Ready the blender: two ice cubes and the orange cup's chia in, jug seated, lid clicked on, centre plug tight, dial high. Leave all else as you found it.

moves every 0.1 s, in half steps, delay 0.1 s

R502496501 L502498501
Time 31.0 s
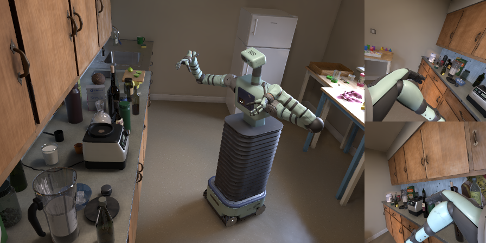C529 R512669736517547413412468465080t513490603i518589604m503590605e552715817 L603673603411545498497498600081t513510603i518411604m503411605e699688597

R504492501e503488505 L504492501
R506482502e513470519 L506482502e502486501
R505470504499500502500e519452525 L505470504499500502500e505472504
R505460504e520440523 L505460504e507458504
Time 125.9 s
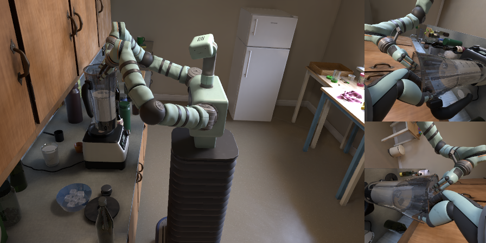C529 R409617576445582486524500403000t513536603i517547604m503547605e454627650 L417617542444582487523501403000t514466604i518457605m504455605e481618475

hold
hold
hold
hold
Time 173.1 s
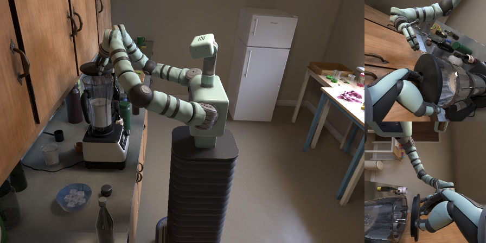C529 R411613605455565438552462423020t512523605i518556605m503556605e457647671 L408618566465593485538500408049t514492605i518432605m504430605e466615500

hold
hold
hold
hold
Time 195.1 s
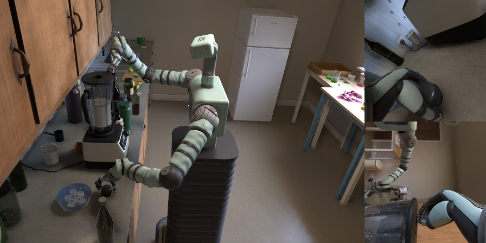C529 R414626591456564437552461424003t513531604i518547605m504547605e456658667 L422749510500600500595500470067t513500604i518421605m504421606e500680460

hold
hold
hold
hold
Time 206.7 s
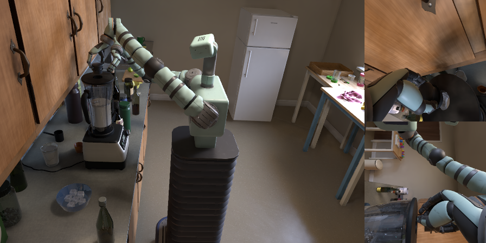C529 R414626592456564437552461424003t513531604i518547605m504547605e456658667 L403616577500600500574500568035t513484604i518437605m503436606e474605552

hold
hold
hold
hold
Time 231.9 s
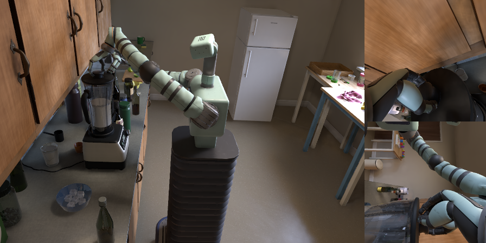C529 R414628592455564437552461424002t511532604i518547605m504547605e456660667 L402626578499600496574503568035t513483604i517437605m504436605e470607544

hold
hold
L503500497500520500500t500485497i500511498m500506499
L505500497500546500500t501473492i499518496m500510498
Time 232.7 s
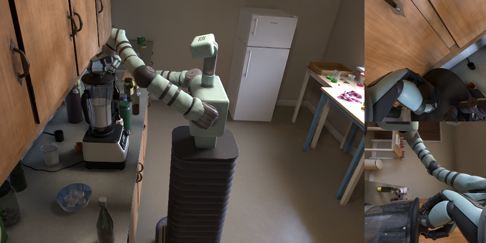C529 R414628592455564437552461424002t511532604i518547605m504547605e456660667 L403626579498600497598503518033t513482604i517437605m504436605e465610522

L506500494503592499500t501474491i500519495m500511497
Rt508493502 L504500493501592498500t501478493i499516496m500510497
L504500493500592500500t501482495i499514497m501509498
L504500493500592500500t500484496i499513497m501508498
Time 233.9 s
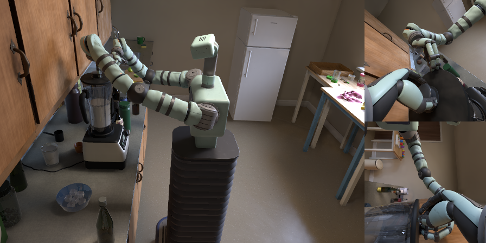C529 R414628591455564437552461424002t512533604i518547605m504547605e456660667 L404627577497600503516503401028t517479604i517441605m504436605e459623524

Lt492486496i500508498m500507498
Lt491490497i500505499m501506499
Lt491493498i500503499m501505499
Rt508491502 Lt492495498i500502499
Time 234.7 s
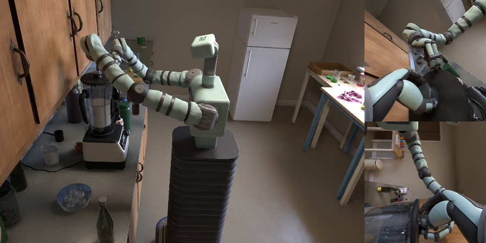C529 R414628591455564437552461424001t512533604i518547605m504547605e456660667 L405627577497600503515503401029t516480604i517441605m504436605e459623524

hold
Rt507490503 Lt493483495i500510498
Lt494484495i499507498
L496500499t495487496i499504499m500508498
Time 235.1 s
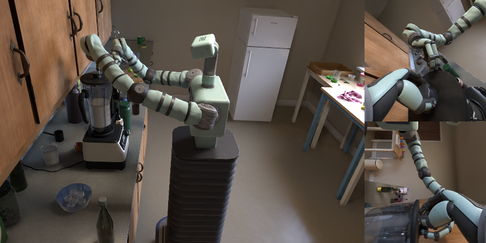C529 R414628591455564437552461424002t511532604i518547605m504547605e456660667 L405627577497600503515503401026t513479604i518444604m505436605e459623524

Rt508490502 Lt495491498i499501500m500506499
Lt495494498i500500501m500505499
Lt495495499i500499501
Rt508490502 Lt496496499m500505499
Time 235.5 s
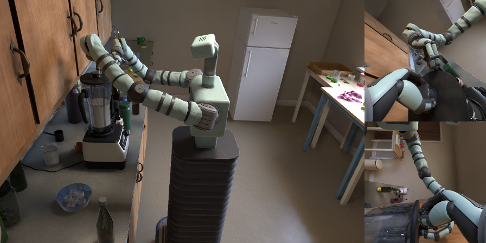C529 R414628591455564437552461424002t511532604i518547605m504547605e456660667 L405626577497600503515503401028t513479604i518442605m505435605e459623524

Lt497497499i500499500
Lt497498500m500504500
Lm499506499
Lt497495499i499501500
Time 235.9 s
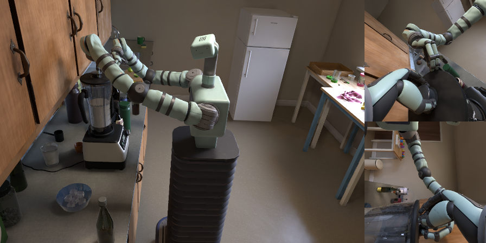C529 R414628591455564437552461424002t511533604i518547605m504547605e456660667 L405626577497600503515503401030t513480604i518441605m505435606e459623524

Rt508489502
hold
Lt497496499m500505499
Lt497497500i500500499
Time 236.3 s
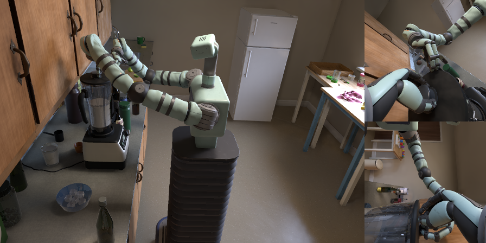C529 R414628591455564437552461424002t511532604i518547605m504547605e456660667 L405626577497600503515503401029t513480604i517441605m504435605e459623524

hold
Lt497497499
Lt497495498i500501500m500506498
hold
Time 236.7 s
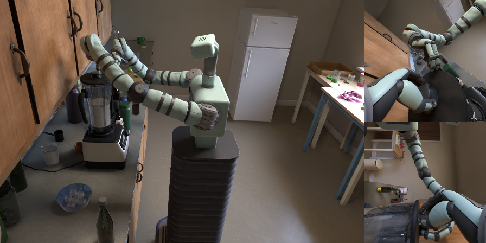C529 R414628591455564437552461424002t511532604i518547605m504547605e456660667 L405626577497600503515503401030t513480604i517441604m504435605e459623524

Lt497491498i500504500m500508498
Lt498485496i500508498m500510497
Lt498483495i500508498
Lt498484496i500508498m500512497
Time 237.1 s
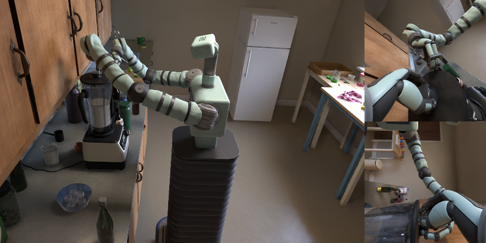C529 R414628591455564437552461424003t511532604i518547605m504547605e456660667 L405627577497600503514503401027t513479604i518443604m504436605e459623524

Lt498487497i499505499m500511498
Lt497489498i499504500m500509499
Lt497492498i499501500m500508498
Rt508491502 Lt497495499i500500501m500507498
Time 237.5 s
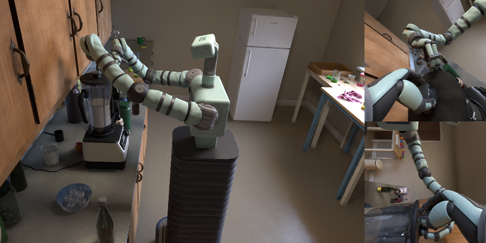C529 R414628591455564437552461424003t511532604i518547605m504547605e456660667 L405626577497600503514503401027t513479604i518443605m504435606e459623524

Lt497497499i500499500m500506498
Lt497499500i500498500m500505499
Lt498499500
Lt498499500
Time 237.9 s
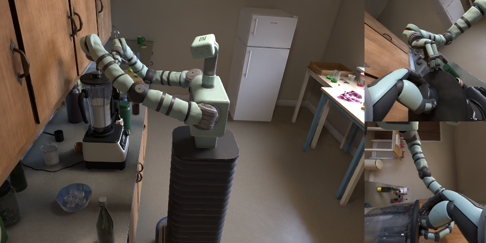C529 R414628591455564437552461424002t511532604i518547605m504547605e456660667 L405626577497600503514503401030t513480604i518441605m504435605e459623524

Rt508490503 Lt498496499i500501500m500506499
Lt497494499i500504499
Lt497493499i500505499m499507499
Li500504499
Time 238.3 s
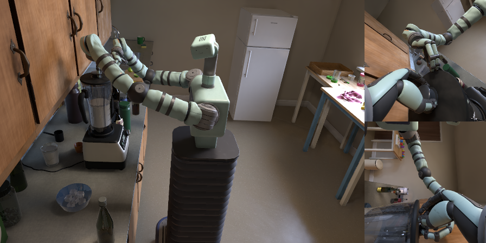C529 R414628591455564437552461424002t511533604i518547605m504547605e456660667 L405626577497600503514503401029t514480604i518442605m504436605e459623524

Lt497494499i500502500m500506499
Lt497496499i499500500m500505499
Lt497498499i500499500
Lt497499499m500504499
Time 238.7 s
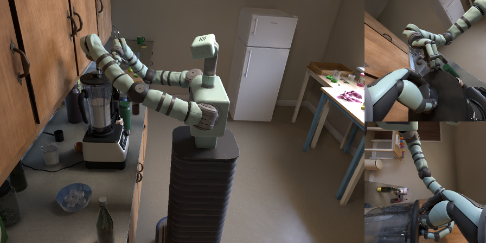C529 R414628591455564437552461424002t511533604i518547605m504547605e456660667 L405626577497600503514503401029t514480604i518442605m504436606e459623524

Rt508489502 Li500499500
Lt497496499i500501500m500505499
Lt498491498i500504499m500507498
Lt498486497i499508498m500509498
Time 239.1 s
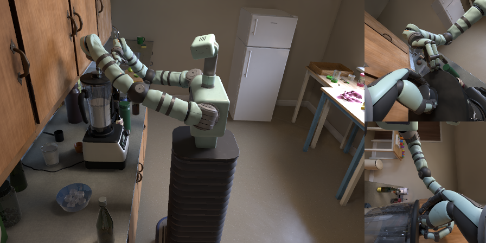C529 R414628591455564437552461424002t511533604i518547605m504547605e456660667 L405626577497600503514503401030t514481604i518441605m504436605e459623524

Lt498486497
Lt498487497i500506499
Lt498490498i500504499m499507498
Rt508489502 Lt497493499i500502500
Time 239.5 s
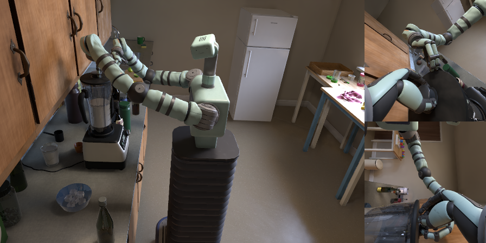C529 R414628591455564437552461424002t511532604i518547605m504547605e456660667 L405626577497600503514503401027t514479604i518443605m504436605e459623524

Rt508487502i500501500m500502500 Lt497496499i500501500m500505499
R507498511502498501500t508481502i500507500m500507500 L497500497498498499500t499498500i500501500m500503500
R521492528506498502500t508474501i500513500m500512500 L497498497t500499500i500501500m501500500
R538510533518492510500t506471499i500516500m500516500 Lt500501500i500499500m500499500
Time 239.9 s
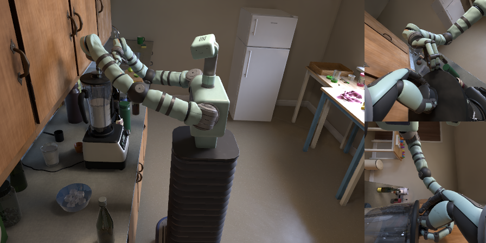C529 R415627593456564437553462424017t515522606i518551605m504552605e457659669 L404626577498600503515503401029t514481604i518442605m504435606e460623525

R554540528534484519500t497489498i500515500m500515500 L502496501i500498500m500498500
R557566518542480526500t495500499 Lt499502500i500497500m500498500
R550580507546478527500t496505500 L505496497t499503500i500496500m500496500
R539590498546478527500t498504500e506514506 L503494497t497511500i500489500m500491500
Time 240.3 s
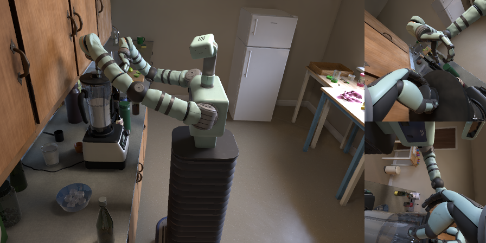C529 R426638599451571449565491425048t514507604i518568605m504568605e461659677 L404626577498600502515503401035t515484604i518440605m504433606e460622525

R531592495546478527500 Lt497516499i500486500m499489499
R525590493546478527500 L503496499499500502500m499494499
R524590491546478527500 L504494499t499506500i499494500
R525586489546478527500 L507484498499500510500t500500501m500501500
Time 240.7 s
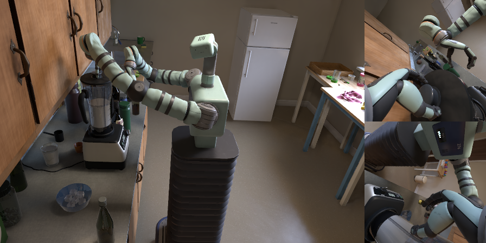C529 R431660599443575466574530440046t513509604i518569605m504569605e461662676 L403626577497600502515503401061t513498604i518426605m504423605e460622525

R523582488546478527500e490510478 L509476497499500523500
R521578488546478527500e488510473 L516466482504492527500
R521576486546478527500e487506469 L527458462511480525500
R524572484546478527500e486504464 L538464439519468512500
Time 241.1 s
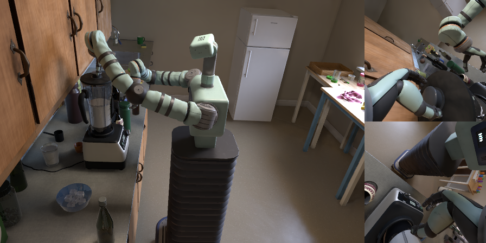C529 R435678597431570481572562470046t513510604i518569605m504569605e459664671 L405620575481598503519507402060t513497605i517425605m504424605e460625513

R526570485546478527500e485506460 L547476418527458496500
R526572485544480527500 L549486411532454485500
R525574487544480527500 L547490416533452483500
R528576490544480527500 L543490423533452481500
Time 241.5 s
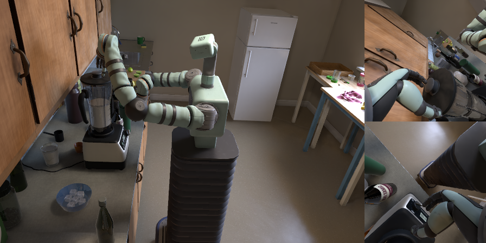C529 R439695594420559492559581506046t513510604i518569605m504569605e456665662 L414615558480597517550524417060t513497605i517425605m504424605e466631489

R530578491542480526500 L539490430533452481500
R525570493535482522500e489502442 L537490436533454483500e550516428
R520552496529486515500 L534490439532454485500
R513530500517492507500 L529492448526460485500
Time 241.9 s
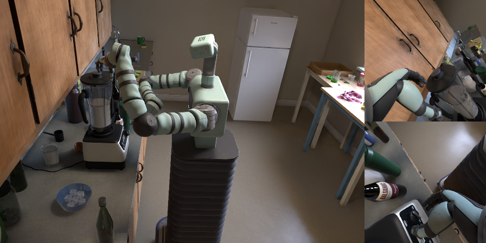C529 R444711592411545495540583539046t513510604i518569605m504569605e453665649 L422614543483592534579534448060t513497605i517425605m504424605e478634471

R506510502506498502500 L525494462521470488500
R503500503 L514494481513484493500
L506496495
hold
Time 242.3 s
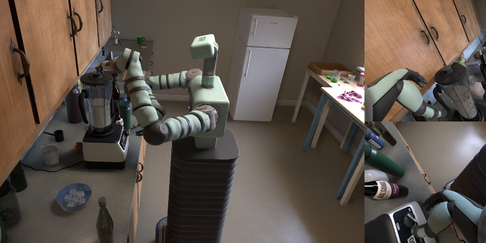C529 R445713592410543496537582544046t513510604i518569605m504569605e453666648 L426613535482588543589533469060t513497605i517425605m504424605e484633465

L501498504
hold
hold
hold
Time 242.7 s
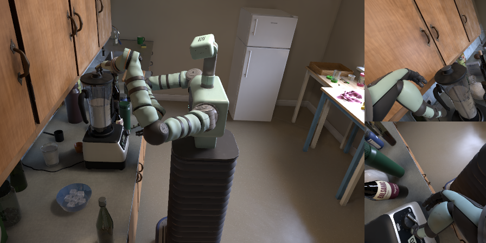C529 R445714592410543496537582544046t513510604i518569605m504569605e453666648 L426613536482589543589533469060t513497605i517425605m504424605e484633465

L506496502500498500500
L505498504
hold
hold
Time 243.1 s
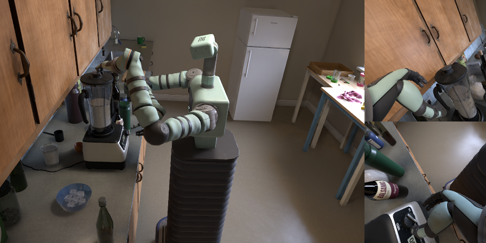C529 R445713592410543496537582544046t513510604i518569605m504569605e453666648 L427613535482588543589533469060t513497605i517425605m504424605e484633465

hold
R484504503
R469510505
R467512504 L503496503
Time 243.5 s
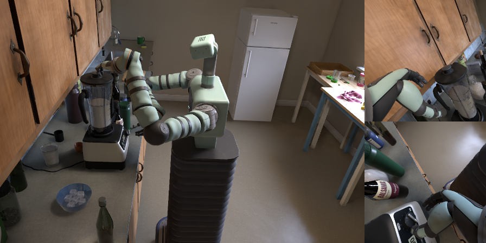C529 R443714592410543496537582544046t513510604i518569605m504569605e454668650 L426613535482588543589533469060t513497605i517425605m504424605e484633465

R470510503501500503500
R474508502
R481506500e510526507
R491502501e508520507
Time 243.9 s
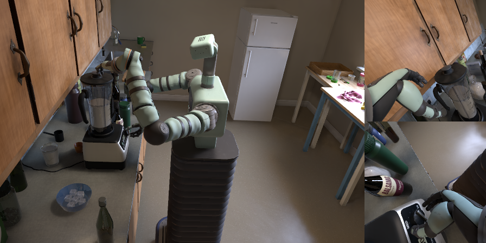C529 R436717592410543496537582544046t513510604i518569605m504569605e455673651 L426613536482588543589533469060t513497605i517425605m504424605e484633465

Re503506503
hold
hold
Rt500503500i500497500m500497500
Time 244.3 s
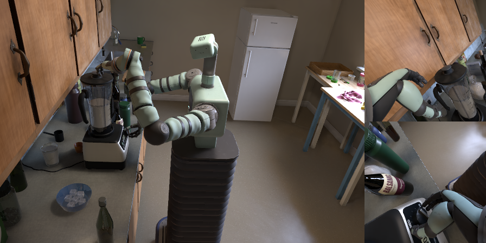C529 R435718592410543496537582544046t513510604i518569605m504569605e456674651 L427613536482588543589533469060t513497605i517425605m504424605e484633465

Rt500509500i500491500m500492500
Rt500502500i500497500m500497500
Rt500511498i499493499m500497499
Rt500501500i500498500m500498500
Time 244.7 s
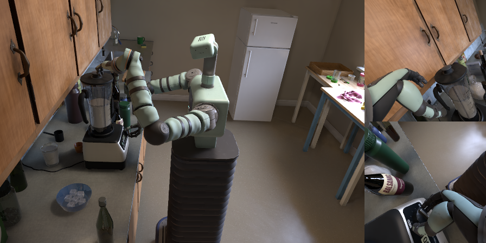C529 R435718592410543496537582544036t513515604i518563605m504564605e456674651 L426613536482588543589533469060t513497605i517425605m504424605e484633465

Rt500503500i500496500m500496500
Rt500497501i500502501m500496501
Rt500500501i500500501m500498500
Rt501516497i499490498m500496499
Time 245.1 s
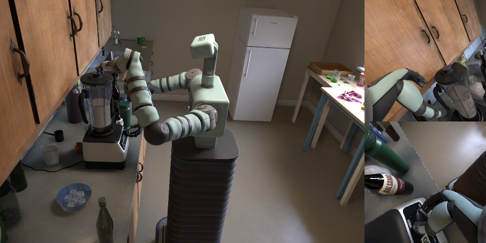C529 R435718592410543496537582544032t513516605i518561605m504560605e456674651 L427613536482588543589533469060t513497605i517425605m504424605e484633465

Rt503531490i499480494m500491497
Rt504537484i499476491m500488496
Rt503532486i500478492m500490496
R504498501496502499500t503531487m500489496
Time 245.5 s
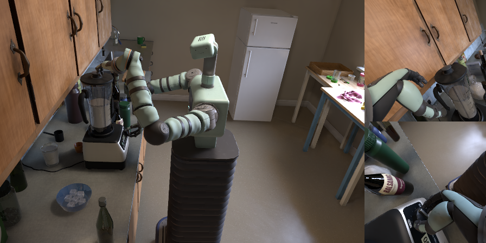C529 R435717592410543496537582544025t513520604i517559605m503558605e456674651 L426613536482588543589533469060t513497605i517425605m504424605e484633465

R504500501480508498500t502527490i499481494m501491497
R503498503461518498500t501521493i498485496m501494498
R503498505440528498500t501516496i498489497m501496499
R503500503423536497500t501512497i499492498m500497499
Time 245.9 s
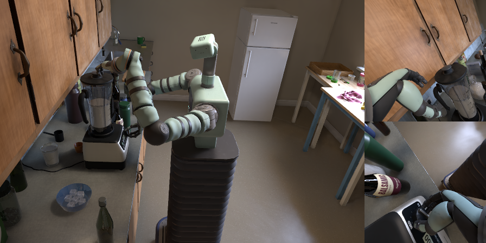C529 R435718592410543496541588522026t513520604i519559605m503558605e460680659 L426613535482588543589533469060t513497605i517425605m504424605e484633465

R503498503417538497500t501509499i499494499m500498500e562566570
R501498503417538497500t501507499i499496499m500499500
R501498503417538497500t502509498i499495499m500498500
R502498501417540497500t503513497i499493498m500497499
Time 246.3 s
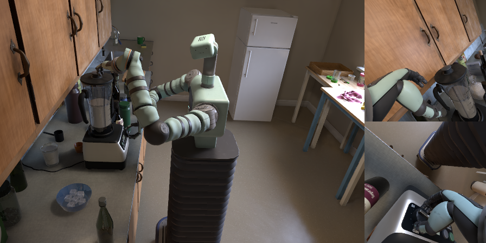C529 R435718592410543496540580455028t512518605i518559605m503559605e475694674 L427613536482588543589533469060t513497605i517425605m504424605e484633465

R502498501417540497500t503516497i499490498m501495499e599570540
R501498503417538497500t503519495i499488497m501494498
R501498503417538497500t503521494i499487496m501493498
R502498501416540499500t503519495m500494498
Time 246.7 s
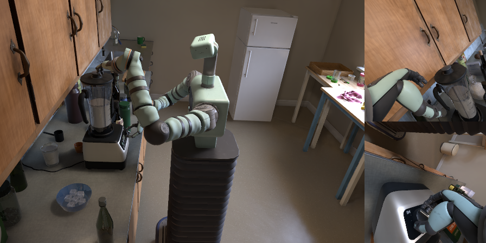C529 R435718592410544496521534408026t512519604i518559605m504559605e497709679 L427613536482588543589533469060t513497605i517425605m504424605e484633465

R502498501416540499500t503517495i499488497e639580458
R501498503419538497500i499489497
R501498503430534497500t503516496
R501498503444528499500
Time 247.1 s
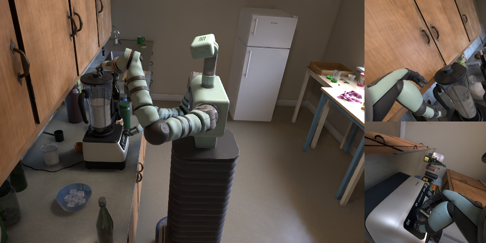C529 R435718592410544495492474404026t513520604i518559605m503559605e524723667 L427613536482589543589533469060t513497605i517425605m504424605e484633465

R501498503466518500500
Rt502517495i499487497
hold
hold
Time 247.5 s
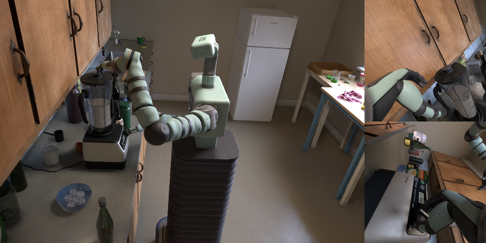C529 R435718592410543496482455413026t513520604i518559605m503559605e532725660 L427613535482588543589533469060t513497605i517425605m504424605e484633465

hold
hold
hold
hold
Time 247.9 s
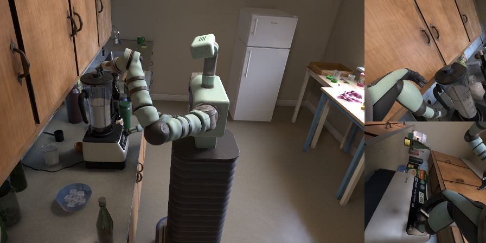C529 R435718592410543496482455413026t514520604i518559605m503559605e532725660 L427613535482588543589533469060t513497605i517425605m504424605e484633465

hold
R501498503498500499500t500509498i499493498m500497499
R501498503496502501500t500501500i500499500m500499500
R501498503496502501500t500499500i500501500m500501500
